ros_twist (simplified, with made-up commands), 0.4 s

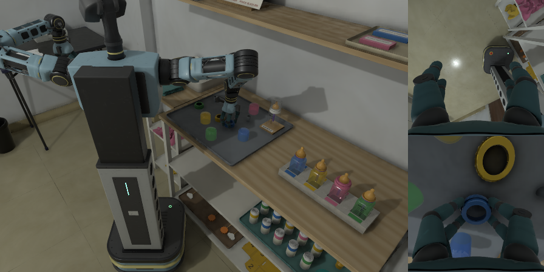R 220 -472 32, 0 0 -100, 81 -59 0, 38, tips 19 -26 130, 19 28 131, -19 28 131, -19 -27 131. L 329 341 289, 0 0 -100, 0 -100 0, 112, tips 19 66 131, 19 -66 131, -19 -66 131, -19 66 131. Base. Camera -974 -339 893, 78 0 -62, 0 -100 0

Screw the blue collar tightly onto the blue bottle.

right_twist: {linear: {x: -0.081, y: -0.159, z: 0.125}, angular: {x: 0.00, y: -0.01, z: 0.58}}
right_gripper: {position: 0.023}
right_thumb: {thumb_x: 0.000, thumb_y: 0.000, thumb_z: 0.000}
right_index: {index_x: 0.000, index_y: 0.000, index_z: 0.000}
right_middle: {middle_x: 0.000, middle_y: 0.000, middle_z: 0.000}
right_ring: {ring_x: 0.000, ring_y: 0.000, ring_z: 0.000}
left_twist: {linear: {x: -0.001, y: 0.001, z: 0.000}, angular: {x: 0.00, y: 0.00, z: 0.00}}
left_gripper: {position: 0.112}
left_thumb: {thumb_x: 0.000, thumb_y: 0.000, thumb_z: 0.000}
left_index: {index_x: 0.000, index_y: 0.000, index_z: 0.000}
left_middle: {middle_x: 0.000, middle_y: 0.000, middle_z: 0.000}
left_ring: {ring_x: 0.000, ring_y: 0.000, ring_z: 0.000}
cmd_vel: {linear: {x: 0.000, y: 0.000}, angular: {z: 0.000}}
